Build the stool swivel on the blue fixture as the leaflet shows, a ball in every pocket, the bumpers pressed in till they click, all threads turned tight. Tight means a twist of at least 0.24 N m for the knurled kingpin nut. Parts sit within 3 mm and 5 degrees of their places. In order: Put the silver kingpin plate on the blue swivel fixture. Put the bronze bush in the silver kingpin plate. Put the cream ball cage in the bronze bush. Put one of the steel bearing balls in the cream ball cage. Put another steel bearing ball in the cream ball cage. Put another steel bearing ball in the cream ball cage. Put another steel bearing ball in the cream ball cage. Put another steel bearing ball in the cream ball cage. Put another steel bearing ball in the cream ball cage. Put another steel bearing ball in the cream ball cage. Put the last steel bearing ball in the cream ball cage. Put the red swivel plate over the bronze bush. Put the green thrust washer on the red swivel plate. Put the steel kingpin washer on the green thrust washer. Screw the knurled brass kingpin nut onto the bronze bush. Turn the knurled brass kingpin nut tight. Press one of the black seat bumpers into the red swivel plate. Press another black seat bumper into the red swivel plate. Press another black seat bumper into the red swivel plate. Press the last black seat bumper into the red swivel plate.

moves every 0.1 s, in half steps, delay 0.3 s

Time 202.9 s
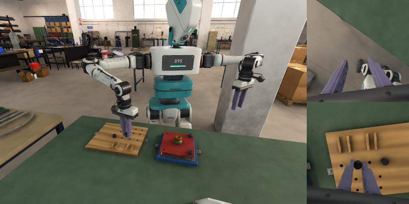C526 R462627406500600500411500545021e406544458 L621604444500600500415500448054e668542503

R599484445e582492435
R599484445
R598490447
R593498451
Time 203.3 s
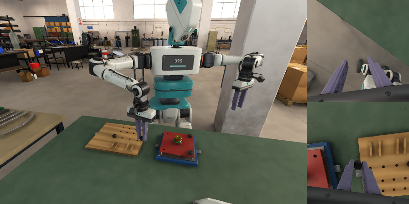C526 R483623395499600501411499545021e422542440 L621604444500600500414500448054e668542503

R572508462
R545512476
R519510488
R505504496
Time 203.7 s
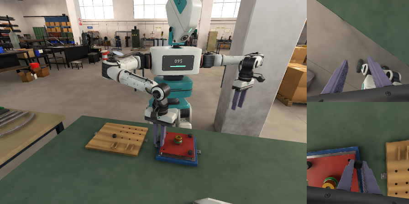C526 R504621384499600501411499545021e442542428 L621604444500600500414500448054e668542503

hold
hold
R497508501500500500490
R496516502
R497520501
